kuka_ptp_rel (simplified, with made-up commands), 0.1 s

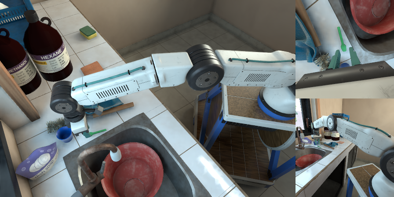R joints 69 71 32 -1 81 -9, 526 -810 841, -4 6 -100, 87 49 0, 29. Camera 866 -503 1555, -60 -11 -79, -19 98 1

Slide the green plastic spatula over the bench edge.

; hold
